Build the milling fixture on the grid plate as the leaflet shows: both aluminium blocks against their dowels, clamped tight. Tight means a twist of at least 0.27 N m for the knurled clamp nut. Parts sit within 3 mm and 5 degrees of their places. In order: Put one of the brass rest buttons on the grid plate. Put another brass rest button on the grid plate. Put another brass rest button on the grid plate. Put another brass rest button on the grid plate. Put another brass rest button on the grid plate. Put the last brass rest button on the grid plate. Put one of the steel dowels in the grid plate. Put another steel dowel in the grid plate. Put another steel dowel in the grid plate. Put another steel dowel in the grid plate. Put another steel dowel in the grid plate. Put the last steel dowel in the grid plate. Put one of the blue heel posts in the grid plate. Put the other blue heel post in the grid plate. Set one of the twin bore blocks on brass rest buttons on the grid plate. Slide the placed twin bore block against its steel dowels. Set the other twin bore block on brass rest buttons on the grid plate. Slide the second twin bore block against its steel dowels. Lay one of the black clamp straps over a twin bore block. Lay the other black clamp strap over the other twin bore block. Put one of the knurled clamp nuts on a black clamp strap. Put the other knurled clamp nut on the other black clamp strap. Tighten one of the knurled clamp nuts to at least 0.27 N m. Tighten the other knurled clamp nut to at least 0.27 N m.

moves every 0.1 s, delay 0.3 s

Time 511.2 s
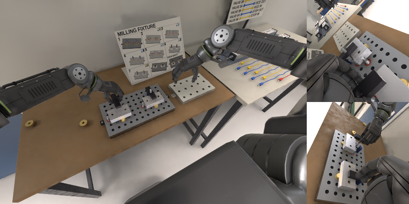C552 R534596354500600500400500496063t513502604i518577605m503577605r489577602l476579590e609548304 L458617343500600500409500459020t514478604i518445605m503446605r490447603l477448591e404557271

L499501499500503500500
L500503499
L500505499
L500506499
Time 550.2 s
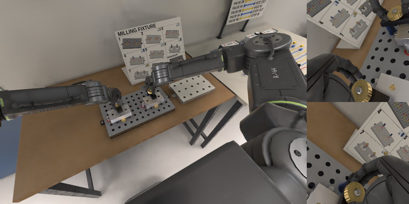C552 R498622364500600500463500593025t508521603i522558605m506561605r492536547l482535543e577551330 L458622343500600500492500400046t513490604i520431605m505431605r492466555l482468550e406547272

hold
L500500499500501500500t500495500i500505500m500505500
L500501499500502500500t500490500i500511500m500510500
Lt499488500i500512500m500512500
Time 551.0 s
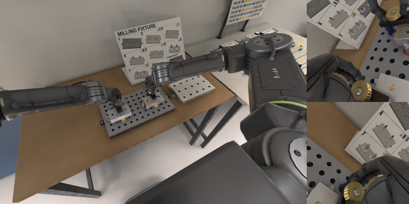C552 R498622364500600500459500591026t512521604i522558605m506560605r492536547l482535543e577551329 L458622344500600500490500400030t513482605i520440606m505439606r492466555l482468550e406547272

Rt513533485i495482494 L499500499500501500500t503466486i497518494m499518493r500500497l501500498
L499499499500507500500t502472489i497516495m500516494l501500498
L499499499500513500500i498516495r500500498
L499499498500518500500t502469487i498518494m500518493r500500498l500500498
L499500498500521500500t501466484i498520493m500519492r500500498l500500498
L500500498500522500500r500500498
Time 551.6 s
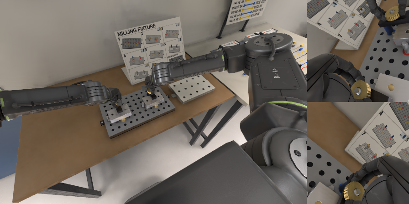C552 R498622364500600500459500591026t513521604i521559605m506560605r492536547l482535543e577551329 L458622344500600500488500401026t514479604i520442605m504440605r492466552l483467547e405547272

Rt495521491m499481492 L500499498500522500500t497466485r500500498l500499498e502492501
Rt489507497i499487495m500486494 L501499497501522500500m499518493r500499498
Rt490497503i499489496m500488495 L501499497501522500500
Rt490494504i499490496m501489495 L501499497501518500500t492466484m500516493r500499499l500499499
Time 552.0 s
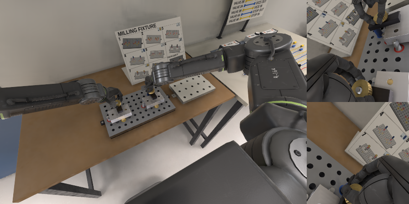C552 R497622364500600500460500592001t529542596i519554604m505557604r492536547l482535543e578551329 L458622343500600499468500405025t520479604i522442605m505441605r492467550l482467545e405545271

Rt490492505i499492497m500491496 L501499497501514500500
Rt490488507i499495498m500493497 L502499497501510500500
Rt489486508i500496499m500494498 L502499497500509500500t490466484m501515494r500499499
Rt489484508i500497499m501495498 L502499497500508501500e500511501
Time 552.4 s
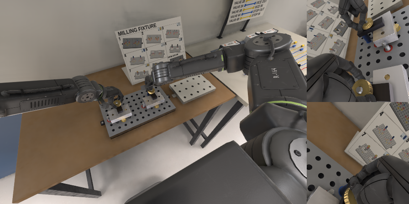C553 R497622364500600500460500592000t526550592i519553604m504556604r492536547l482535543e578550329 L458622343500600500447500415024t521479604i522442605m503443604r492466548l482466543e405544270

Rt489483509 L502499497500508501500
Rt489490507i499490498m500488497 L502499497501508501500
Rt489491507 L502499497501508500500t490466484r499499500
L502499497500508500500
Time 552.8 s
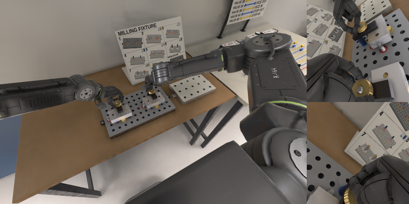C553 R498622364500600500460500592000t526549593i519553604m504556604r492536547l482535543e578550329 L458622343501600500439500421024t519479604i522442605m504443604r492465547l482465543e405546270

Rt488487507i499493498m501490497 L502499497500508500500
Rt488484508i499495498m501492497 L502499497500509500500t490465483
Rt488481509i499496499m500494498 L503499497500509500500
Rt487479509i500497499m500495498 L503499497500509500500
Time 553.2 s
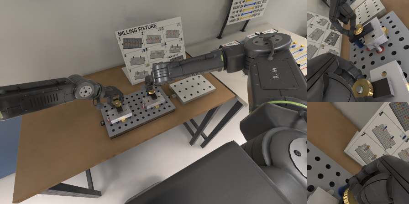C553 R497622364500600500460500592000t526549594i520552605m504555605r492536547l482535543e578551329 L458623343500600500433500426025t518479604i522442605m504443605r491464547l482465543e404549269

Rt487478510i500498500m500495499r500500501l500500501 L502499497500508501500
R502498498500500500500t487477510m500496499r500499502l500499502 L502498497500500500500
Rr500499503l501499503 Lt492465484
hold
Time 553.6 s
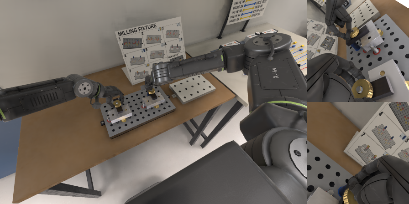C553 R497622364500600500460499592000t526549594i520553605m505556606r492536547l482535543e578550329 L458623343501600500427500432025t515480604i522442605m504442605r491464547l482465543e404552269

Rt488482508i500496500m500494499
hold
R502499498500500500500i500497499r500500501
R502499498l500500501
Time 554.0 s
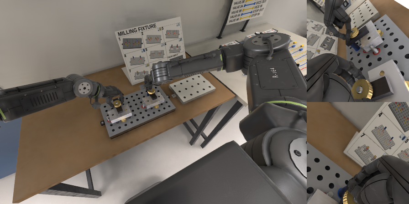C553 R497622365500600501461499592000t525546596i520552605m505555606r492535550l482534545e577550329 L458622343501600500427500431025t513480604i522442605m504442605r491464547l482465543e403552269

hold
Rt489485506i500497499m500496498
Rt489486506
Rt492486506m500496499 Lt498469487i496517494m502515494
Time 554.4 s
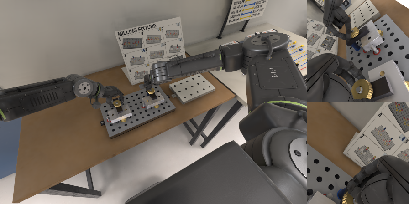C552 R496621365499600501461499592000t524544598i520550605m505552606r492535551l482534546e576550329 L458622343501600500428500431026t513480604i522442605m504442605r491464547l482465543e403552269

Rt492484506i499500500m500499499r500500501l500499501 Lt497487496i498507498m501506498
Rt491479507i500506501m500504500r500499502l500499502 Lt499500500i501500500m499500500
Rt490474506i500511500m500509499r500499504l500499502 Lt499501500i501499500m499500500
Rt490473507i500510500m500509500r500499503l500499502 Lt499501500i501498500m499499500
Rt488470506l500500502 Lt499501500i500498500m500499500
Rt486467505 L502499498t500504500i500496500m500496500
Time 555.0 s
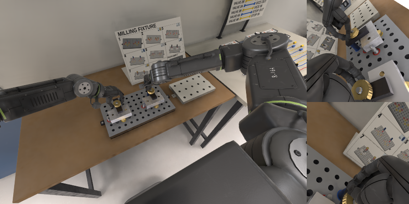C552 R496621365499600501461499592000t524542598i520553606m505554605r492534553l482533548e576550330 L458622343501600500427500431029t513482604i522441605m504440605r491464547l482465543e403552269

Rt484464504 Lt500508500i499492500m501491500r500500503l501502502
Rt482464502 Lt500506500i499494500m502491500r500502505l500502504
Rt480471499 Li498497500m501497500r500501503
Rt494500500 Lm501501500r501502503l500500502
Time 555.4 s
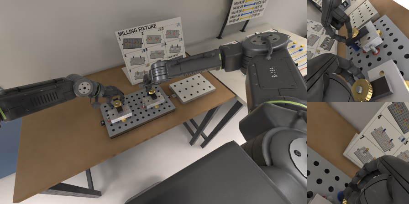C552 R496621366499600501461499592017t524532601i520561605m505562605r492533555l482533550e576550330 L458622343501600500427500432036t513485604i522437605m503437605r491464547l482465543e404552269

Rt504514501 Lr501501503l501500501
Rt507517501 Lr500501503l501500501
Rt506511500 Lt500499500l500500501
Rt503506500 Lr500500502l500500501
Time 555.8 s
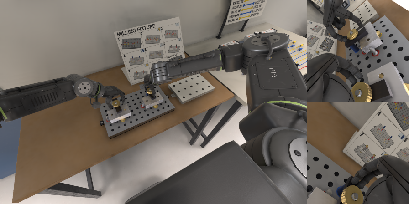C552 R496622366499600500461499592050t505499603i520561605m505562605r492533555l482533550e575551330 L458622344500600500427500432045t512489604i520432605m505431605r491466552l482467547e402553270

Rt504507500 Ll500500501
Rt503504500i500503500m500503500 L499499499l500500501
R500497499t503504500 L499489499l500500502
R501493497i500503500 L498475498
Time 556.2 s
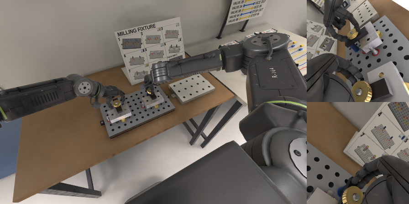C552 R496622365499600500461499592036t511513605i520561605m505562605r492533555l482533550e576551330 L458622344501600500427500432045t512489604i520432605m505432606r492467555l482467548e403553270

R502490497t502501500i500504500m500504500 L491459490500493500500
R501488497500499500500t501502500i500502500m500502500 L481449479500485501500e481451478
R501490498500491500500t500498500i500503500m500503500 L470447468501477501500
R500493498500481499500t499497500m500502500 L462450460501473500500
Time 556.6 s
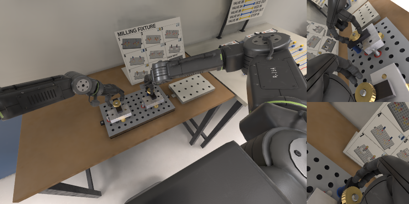C552 R497621365499600500461499592039t514513605i520565606m505565605r492533555l482533550e576550330 L458618344501600500427500432044t512489604i520432605m505432606r492466556l482467550e402551270

R500497499500472499500t498496500i500502500 L463458459500475500500
R500498500500467500500 L467466464499478500500
R500499501500467500500e508492496 L478478476499485500500
R501499501500469501500 L488488487
